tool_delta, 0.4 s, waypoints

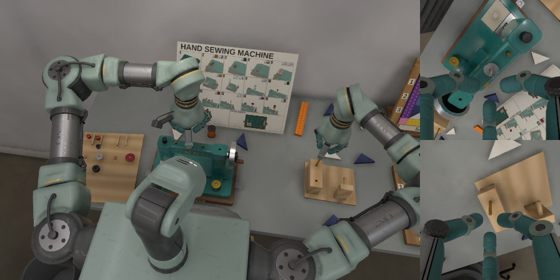R 367 890 570, 0 100 1, 45 1 -89, 22, tips 0 -19 146, 17 10 146, -16 9 146. L -54 801 563, -1 100 0, -89 -1 45, 28, tips 0 22 132, 19 -11 133, -19 -11 133. Base. Camera 1047, 1 83 56, 100 -1 0

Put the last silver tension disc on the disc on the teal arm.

R500500500500500500500t500500500i499500500m501500500 L500500496500500500507t500509507i507495506m493496506 B500500500
